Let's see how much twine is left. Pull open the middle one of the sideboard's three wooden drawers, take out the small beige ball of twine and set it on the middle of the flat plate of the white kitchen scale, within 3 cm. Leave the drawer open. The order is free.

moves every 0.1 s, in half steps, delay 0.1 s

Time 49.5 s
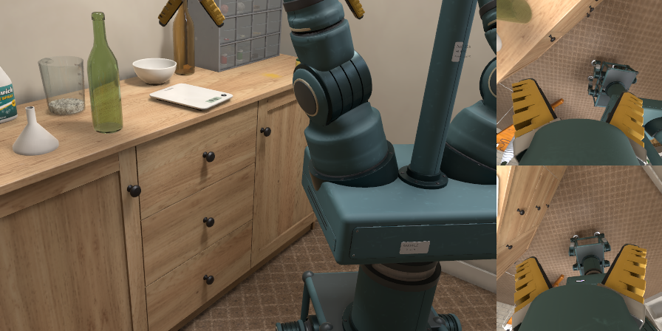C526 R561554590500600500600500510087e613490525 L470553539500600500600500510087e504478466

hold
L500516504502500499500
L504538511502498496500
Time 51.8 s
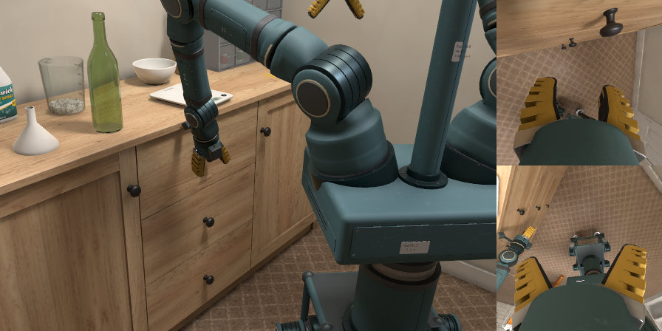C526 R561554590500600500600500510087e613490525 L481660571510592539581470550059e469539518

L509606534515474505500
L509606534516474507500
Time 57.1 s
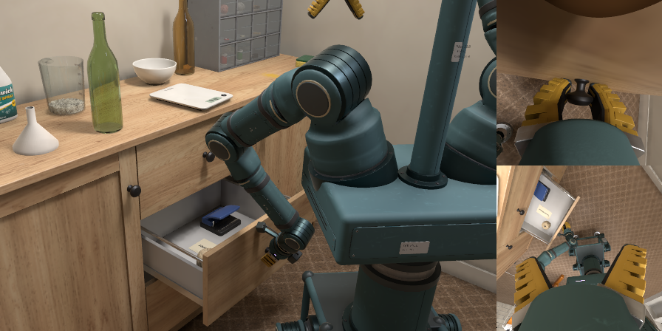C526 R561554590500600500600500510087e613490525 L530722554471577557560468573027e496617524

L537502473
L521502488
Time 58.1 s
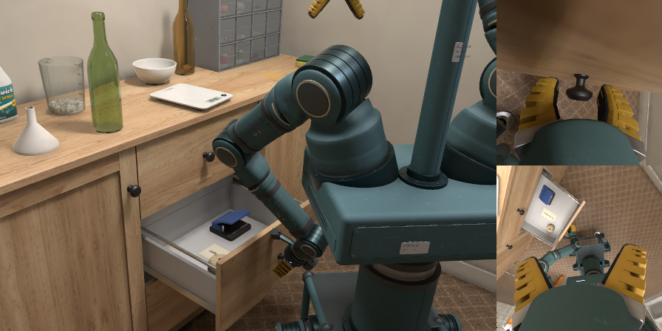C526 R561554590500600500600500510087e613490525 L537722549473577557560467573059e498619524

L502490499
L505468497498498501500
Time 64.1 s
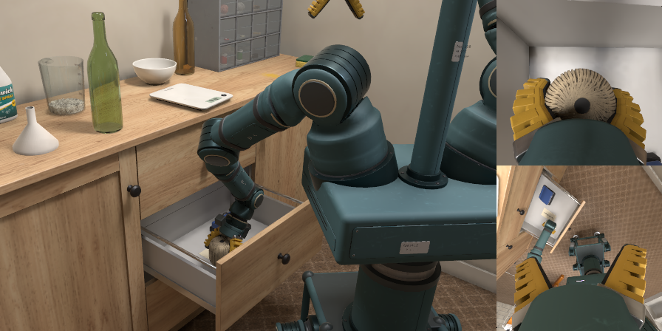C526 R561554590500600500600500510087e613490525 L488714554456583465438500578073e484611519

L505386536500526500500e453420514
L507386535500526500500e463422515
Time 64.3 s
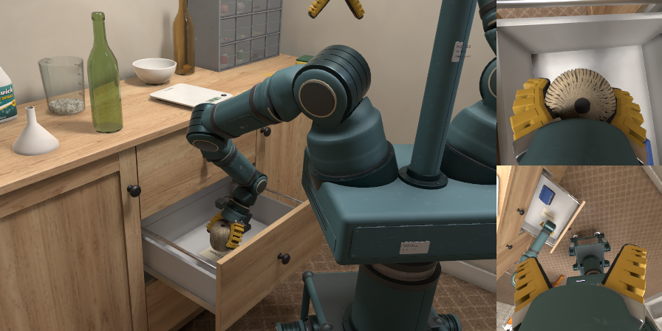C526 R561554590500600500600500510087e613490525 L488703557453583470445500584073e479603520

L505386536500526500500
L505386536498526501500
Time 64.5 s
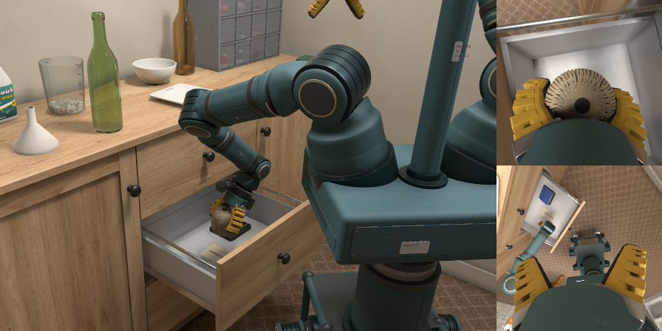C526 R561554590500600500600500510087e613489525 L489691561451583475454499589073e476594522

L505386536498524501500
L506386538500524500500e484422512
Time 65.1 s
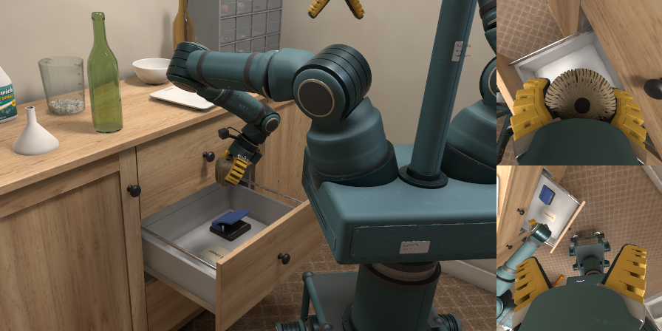C526 R561554590500600500600500510087e613490525 L490656572445583488479500598073e471569525

L501386541500526500500e495420496
L500386542500526500500
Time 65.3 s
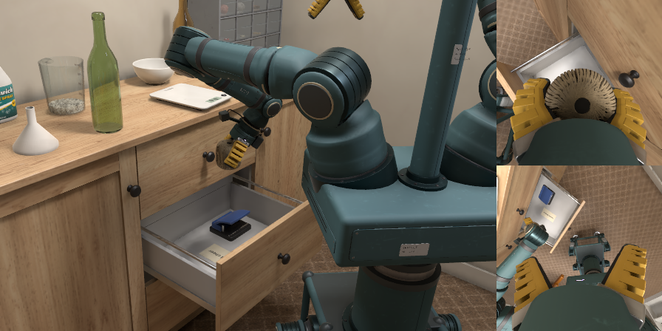C526 R561553590500600500600500510087e613489525 L491644576444583494488499599073e470560524

L498392543500528500500
L497392549500528500500e504428491
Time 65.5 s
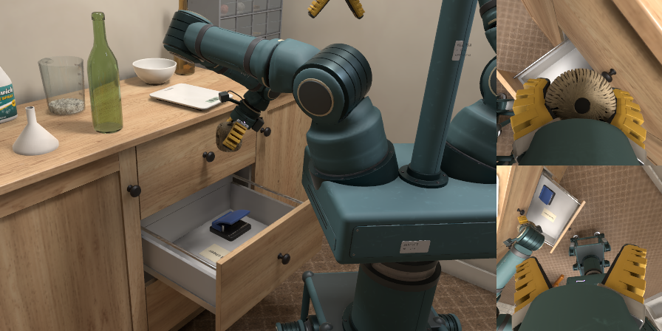C526 R561554590500600500600500510087e613489525 L490633581444583499498499600073e470552524

L488392554500530500500e504434488
L481400558500530500500e504444488
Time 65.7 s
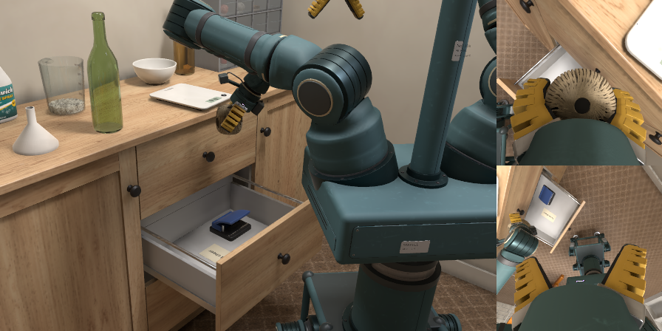C526 R561554590500600500600500510087e613490525 L490622586444583505508500600073e471545522

L471408569500530500500e505452490
L461422575500530500500e507468496
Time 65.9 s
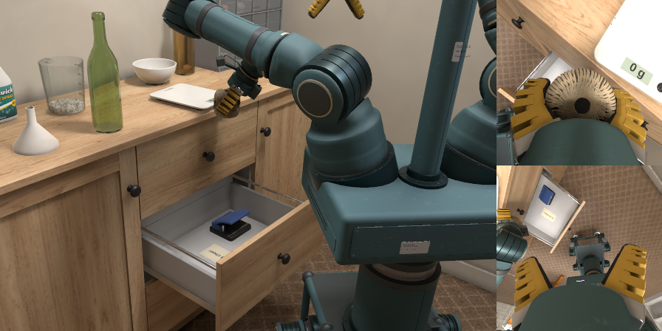C526 R561554590500600500600500510087e613490525 L487612593445583511519500598073e471540521

L445442584500526500500e508484502
L434458588501522502500e510504513
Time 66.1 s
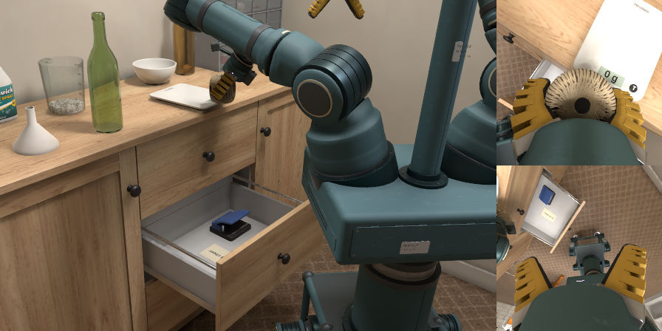C526 R561554590500600500600500510087e613490525 L482606601447583516528500596073e472538522

L426478591501518502500e512526523
L423494590501514502500
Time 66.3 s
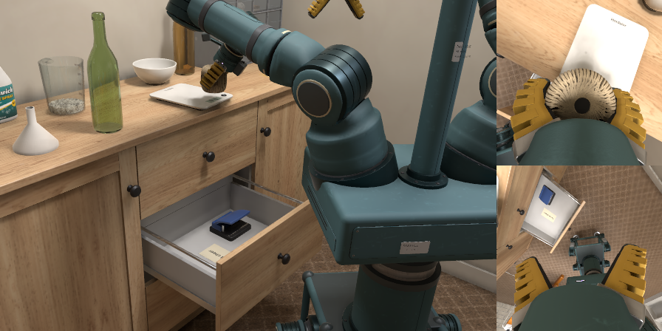C526 R561554590500600500600500510087e613490525 L475603610448583519535500594073e473540524

L420512588501510502500
L423522581501508502500
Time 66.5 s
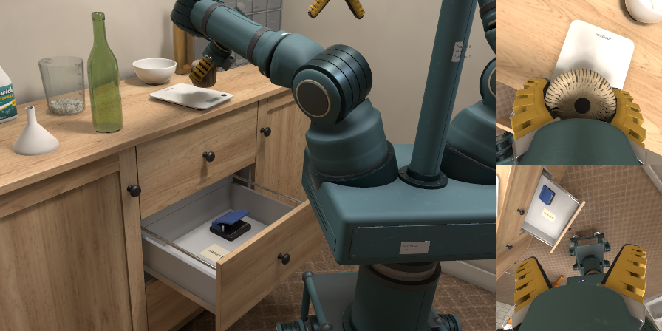C526 R561554590500600500600500510087e613490525 L466603619449583521538500592073e476545528

L437526561
L454526544
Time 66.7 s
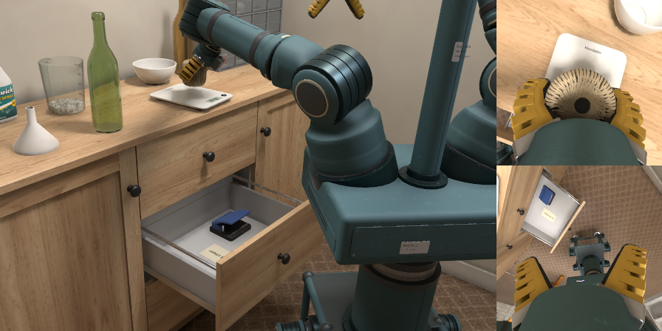C526 R561554590500600500600500510087e613490525 L459606626449583522540500592073e480550533

L476518522503502501500
hold
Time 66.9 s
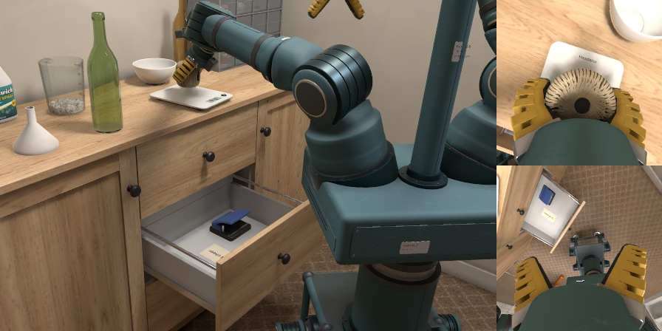C526 R561554590500600500600500510087e613490525 L456608629449583523540500592073e482553535

L500502500500500500500
hold
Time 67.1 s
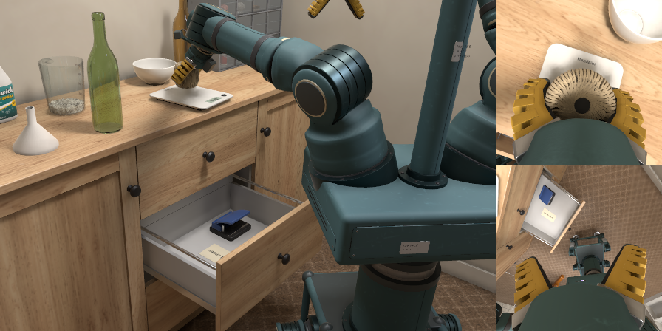C526 R561554590500600500600500510087e613490525 L456608629449583523541500591073e482553535

hold
hold
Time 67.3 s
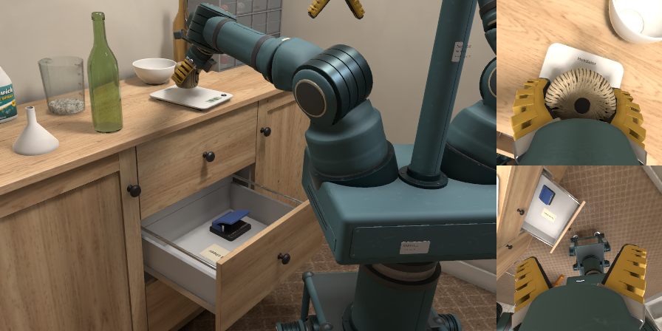C526 R561554590500600500600500510087e613490525 L456608629449583523540500592073e482554535

hold
L500514500
L500528500
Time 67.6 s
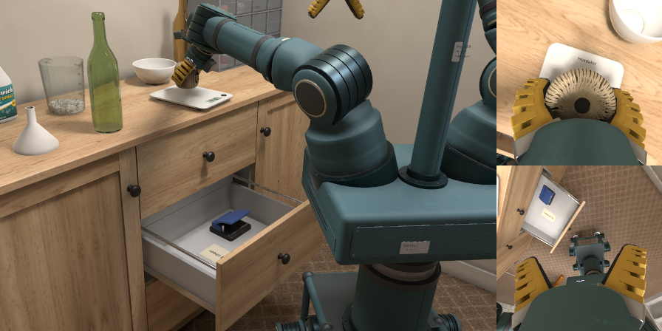C526 R561554590500600500600500510087e613490525 L456608629449583523540500592073e482554535

L499534498
L499528498
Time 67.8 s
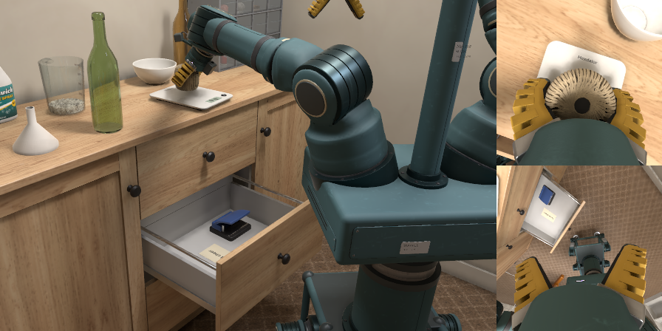C526 R561554590500600500600500510087e613490525 L456612629449583522540500592073e482556535

L502516499
hold
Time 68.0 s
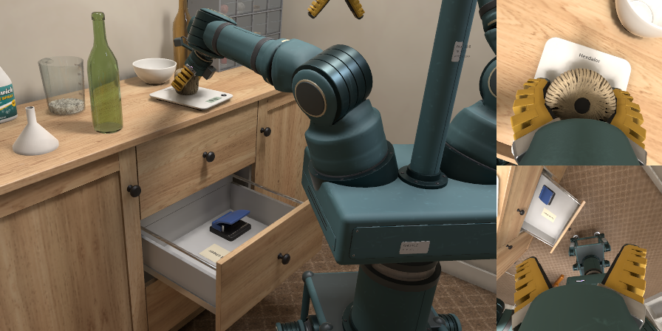C526 R561554590500600500600500510087e613490525 L456615629449583522540500592073e482557535

hold
L500500500500500500510
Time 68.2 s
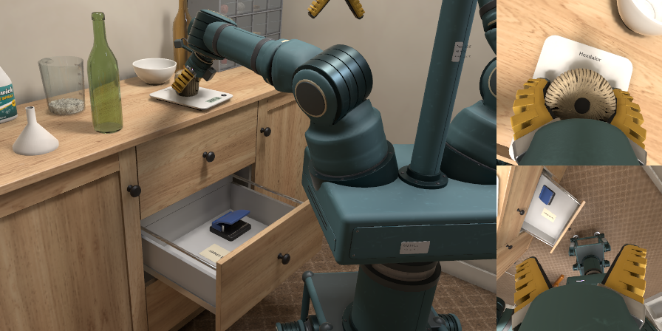C526 R561554590500600500600500510087e613490525 L456615629449583523540500592073e482557535

hold
hold
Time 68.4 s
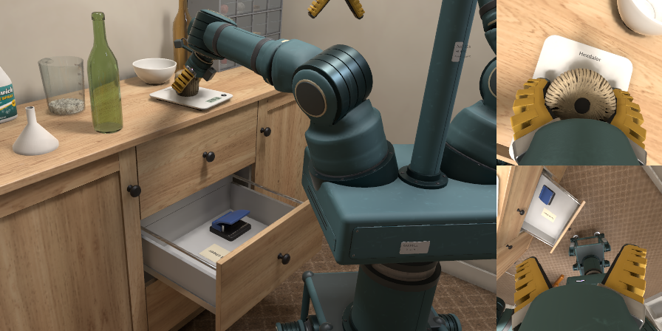C526 R561554590500600500600500510087e613490525 L456615629449583522540500592073e482557535

hold
hold
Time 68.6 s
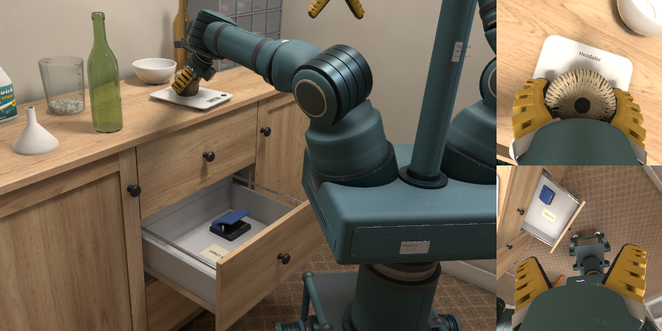C526 R561554590500600500600500510087e613490525 L456614629449583523540500592085e482557535

hold
L506492499
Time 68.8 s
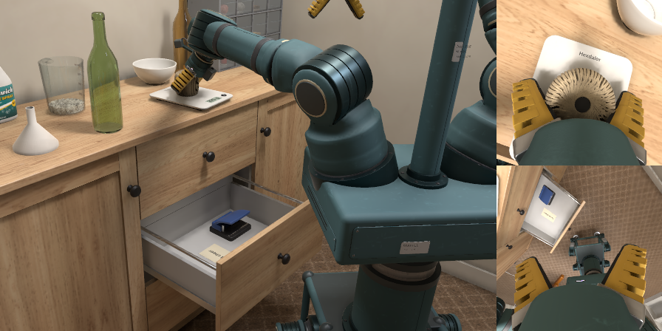C526 R561554590500600500600500510087e613490525 L456614629449583522540500592087e482557535

L516474492
L530450487
